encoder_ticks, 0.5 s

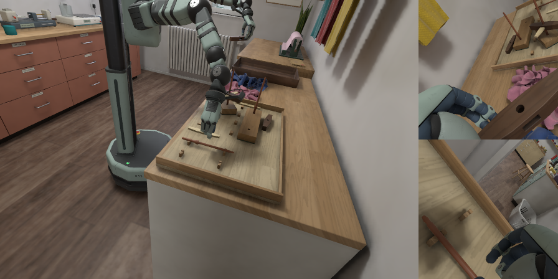R joints 108 31 -50 68 -5 -27 75, 355 -722 862, 2 0 -100, -36 -93 -1, 11, tips 14 22 90, 14 57 92, 6 36 62, -8 34 55. L joints 118 3 19 42 -39 -60 -18, 617 22 1073, -17 -9 -98, -44 90 0, 18, tips 12 -23 105, 19 -55 106, 4 -53 105, -9 -36 47. Torso joints 710. Base. Camera 236 -1305 1255, 16 81 -57, 99 -11 12
3279,2405,1474,2820,1986,1740,2896,11,14,22,90,14,57,92,6,36,62,-8,34,55,3394,2081,2268,2524,1602,1365,1842,18,12,-23,105,19,-55,106,4,-53,105,-9,-36,47,710,0,0,2048

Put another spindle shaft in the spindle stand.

3272,2413,1476,2812,1988,1737,2897,11,14,23,90,14,56,92,6,36,62,-8,34,55,3394,2081,2268,2524,1602,1365,1842,3,16,-53,92,17,-37,100,4,-40,98,-9,-37,47,710,0,0,2048
